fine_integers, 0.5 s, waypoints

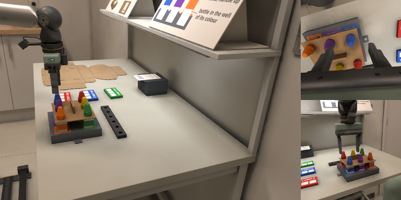R 335 215 140, 1 0 -100, 17 99 0, 69. Base. Camera 292 -695 465, 37 84 -39, 92 -38 5
33513,21491,13996,2631,31226,-7,6948,0,0,0

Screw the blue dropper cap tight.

33494,21492,20919,2639,31238,10,6947,3,-3,0
